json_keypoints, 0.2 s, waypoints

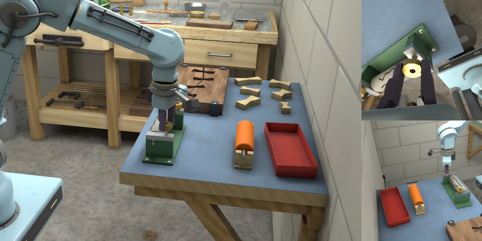R 508 110 102, -1 1 -100, -38 -93 0, 27. Camera 683 -867 571, -12 90 -42, 99 15 3
{"arm": {"points": [509.1, 109.2, 221.7, 517.1, 131.7, 101.8, 499.3, 88.4, 101.6]}}

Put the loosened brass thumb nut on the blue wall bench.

{"arm": {"points": [516.2, 108.8, 223.7, 519.0, 119.0, 103.7, 511.4, 100.5, 103.7]}}
